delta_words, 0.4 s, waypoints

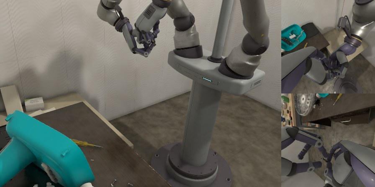R 83 340 999, 99 4 -12, -10 85 -51, 0, tips 18 42 113, 24 57 114, 5 32 79, -11 27 70. L 54 306 978, 26 82 52, 79 -48 37, 17, tips 17 -35 137, 24 -68 138, 6 -69 138, -11 -31 88. Camera 1340, 3 49 87, 100 -5 0

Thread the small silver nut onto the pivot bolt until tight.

R right 0t501506495i500494497m500500500r500500500 L right 1 down 1 away 1 tipaway 1 cw 3 tipleft 2t501501500i500500500m500500500r500500500
